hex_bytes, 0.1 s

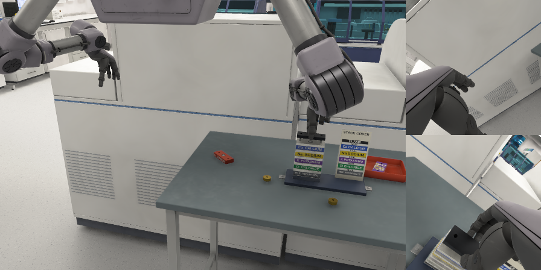R 355 449 1101, -1 100 1, 28 -1 96, 30, tips 15 21 124, 22 67 126, 5 66 125, -12 43 56, -28 40 51. L -372 339 1390, 0 100 0, -27 0 -96, 96, tips 15 12 123, 26 -105 124, 5 -106 125, -16 -106 122, -40 -102 103. Base. Camera 628, 0 38 92, 100 1 0

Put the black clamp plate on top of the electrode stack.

80080181E800800800D608017F280080080D800800800800800800800800800800800800800800800800000800800800800800800800800800800800800800800800800800800
